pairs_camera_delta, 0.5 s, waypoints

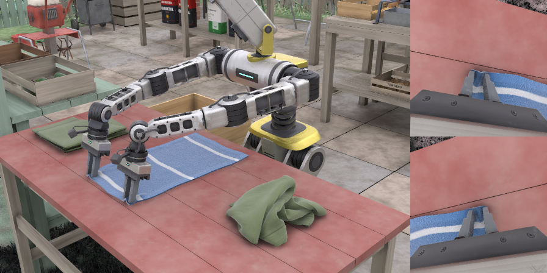R -382 120 1723, -18 96 22, -65 -28 71, 21. L -233 186 1564, -18 96 21, -65 -28 70, 21. Base. Camera 1609, -3 -91 -40

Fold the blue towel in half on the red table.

R: position x=+4 y=+5 z=-2 rotation rx=+0.1 ry=+0.3 rz=-0.4 grip=-8 | L: position x=-3 y=+3 z=+4 rotation rx=+0.2 ry=-0.1 rz=+0.0 grip=-8
